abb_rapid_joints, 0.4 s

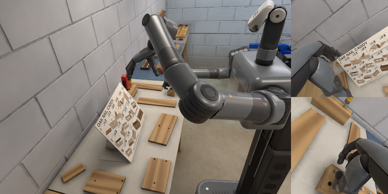R joints -22 44 13 106 35 -54 20, 434 -555 53, 0 0 -100, 94 -35 0, 7, tips 17 30 108, 25 63 109, 6 44 75, -13 40 67. L joints 100 50 -56 91 -105 97 -120, 538 -1 491, 0 0 -100, -100 0 0, 96, tips 17 13 122, 29 -106 123, 6 -107 125, -18 -107 121. Torso joints 759. Base. Camera 414 756 892, 14 -81 -57, -99 -11 -8
T_ROB_R: MoveAbsJ [-21.5,44.5,12.8,105.5,35.1,-54.2,20.2], vmax, fine, tool0;
T_ROB_R: g_MoveTo 7.0;
T_ROB_R: Set_thumb [17.5,29.7,107.7];
T_ROB_R: Set_index [25.4,62.8,108.6];
T_ROB_R: Set_middle [5.6,43.6,74.9];
T_ROB_R: Set_ring [-13.1,40.0,66.5];
T_ROB_L: MoveAbsJ [100.3,49.8,-56.1,90.8,-104.8,96.6,-120.0], vmax, fine, tool0;
T_ROB_L: g_MoveTo 96.0;
T_ROB_L: Set_thumb [16.8,12.6,122.0];
T_ROB_L: Set_index [29.1,-106.0,123.5];
T_ROB_L: Set_middle [5.6,-106.9,124.6];
T_ROB_L: Set_ring [-18.0,-107.0,121.0];
Set_torso [758.9];
Set_base [0.0,0.0,0.0];

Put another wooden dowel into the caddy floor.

T_ROB_R: MoveAbsJ [-20.9,43.6,11.7,103.5,34.2,-52.6,19.9], vmax, fine, tool0;
T_ROB_R: g_MoveTo 7.2;
T_ROB_R: Set_thumb [17.8,29.8,108.0];
T_ROB_R: Set_index [25.7,62.8,108.6];
T_ROB_R: Set_middle [5.6,43.4,74.2];
T_ROB_R: Set_ring [-13.3,40.1,65.8];
